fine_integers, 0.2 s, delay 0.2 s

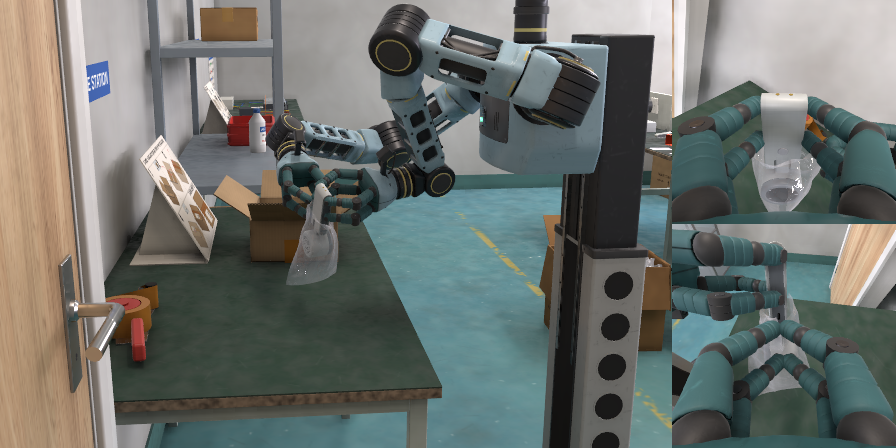R 474 -2 988, -17 85 -50, 98 19 -1, 0, tips 19 -10 129, 19 3 131, -19 5 132, -19 -5 132. L 444 70 1010, 95 27 -14, 31 -85 44, 30, tips 18 23 131, 19 -23 130, -19 -24 131, -19 23 131. Base. Camera 544 1490 1328, -8 -97 -25, -100 8 -1
47407,-230,98773,-14081,-16910,-8033,0,1869,-982,12927,1857,341,13057,-1857,492,13221,-1857,-527,13208,44417,6995,101028,21385,8220,19739,3045,1827,2323,13055,1857,-2342,13017,-1857,-2398,13057,-1857,2260,13079,0,0,0

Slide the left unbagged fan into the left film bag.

47395,-248,98783,-14081,-16913,-8034,0,1856,-122,12564,1857,-1411,12060,-1857,-1811,11920,-1857,1776,11907,44641,4807,101148,23360,2888,21195,1546,1851,-587,11838,1857,2156,10113,-1757,2270,9882,-1757,-2259,10173,-5,-15,-2
